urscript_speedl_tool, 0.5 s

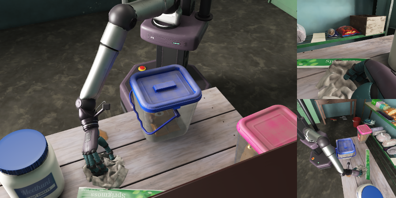R -140 917 615, 57 75 -33, -32 -17 -93, 49, tips 17 23 125, 21 83 127, 4 90 125, -12 95 121, -27 94 107. Camera 935, 1 69 72, 100 -1 0

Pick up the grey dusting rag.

speedl(in_tool([0.001, 0.001, -0.001, -0.02, -0.02, -0.09]), a=5)
rq_move(179)
set_thumb([-0.003, -0.028, 0.006])
set_index([0.000, -0.002, -0.002])
set_middle([0.000, -0.016, -0.001])
set_ring([0.001, -0.028, 0.002])
set_little([-0.001, -0.026, 0.003])
